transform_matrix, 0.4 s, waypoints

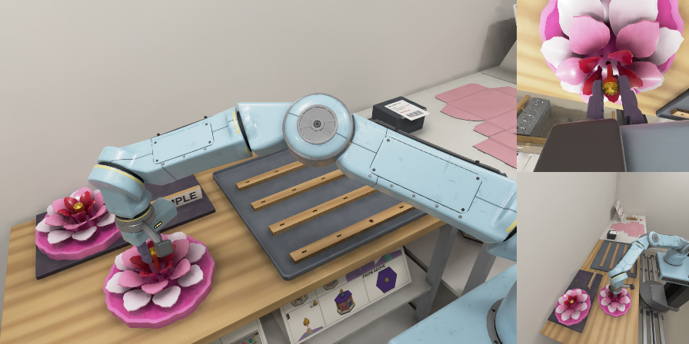R 516 518 84, -1 2 -100, 49 -87 -3, 20. Base. Camera -26 505 615, 74 -32 -59, -45 -89 -8
matrix: 0.871 0.491 -0.012 0.516 0.492 -0.871 0.024 0.518 0.001 -0.026 -1.000 0.084; gripper: 0.020
base: 0.000 0.000 0.000

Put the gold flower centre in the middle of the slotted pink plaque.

matrix: 0.873 0.488 -0.012 0.516 0.489 -0.872 0.024 0.518 0.002 -0.027 -1.000 0.082; gripper: 0.011
